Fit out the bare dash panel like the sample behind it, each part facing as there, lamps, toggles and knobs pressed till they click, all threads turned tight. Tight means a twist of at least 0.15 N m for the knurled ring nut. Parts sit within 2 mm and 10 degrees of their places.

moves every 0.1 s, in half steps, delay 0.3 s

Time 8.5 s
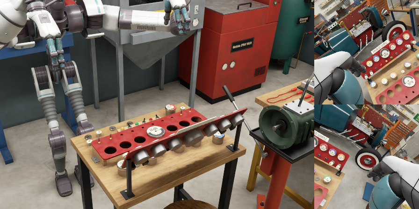C530 R413621551500600500546500411119t521486652i530630654m506630655e313641569 L527616636500600500453500588119t521514652i530370654m506370654e541645733

B502539500
B502538500
B503536500
B503534499
B502531499
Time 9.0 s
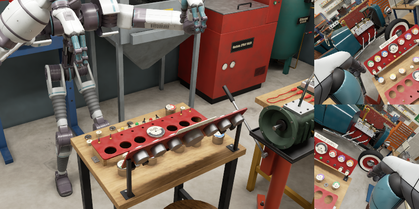C530 R431621560500600500546500411119t521486652i530630654m506630655e331641577 L545616645500600500453500588119t521514652i530370654m506370654e560645741

B502528500
B501524500
B501521500
B501517500
B501512500
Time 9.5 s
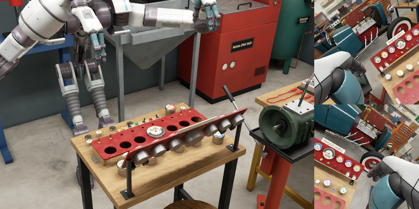C530 R446621566500600500546500411119t521486652i530630654m506630655e345641583 L560616651500600500453500588119t521514652i530370654m506370654e574645747

B501507500
hold
hold
hold
hold
